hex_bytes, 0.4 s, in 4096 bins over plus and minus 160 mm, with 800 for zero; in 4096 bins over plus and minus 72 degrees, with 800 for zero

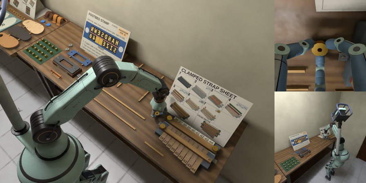R 125 1110 693, 1 100 0, 35 0 -94, 24, tips 0 -21 146, 17 10 145, -17 10 145. Base. Camera 1954, 0 79 61, 100 0 0

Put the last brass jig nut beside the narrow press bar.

7F880C683800800800F02800800800800800800800800800800800800
